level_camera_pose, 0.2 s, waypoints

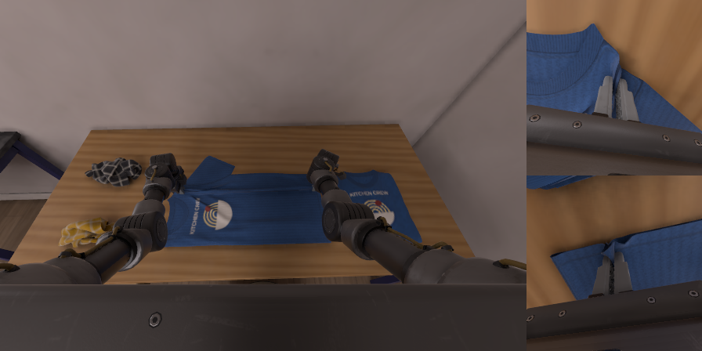R 236 808 471, 0 100 2, 2 2 -100, 3. L -371 808 458, -1 100 2, -2 -2 100, 7. Base. Head 0 56. Camera 1628, 0 83 56, 100 0 0
R559702368500600502502502400003 L407702365499600502498498600007 B500500500 E500500

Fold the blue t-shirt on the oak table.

R559696365502599510502510401001 L407696362495599510497490599008
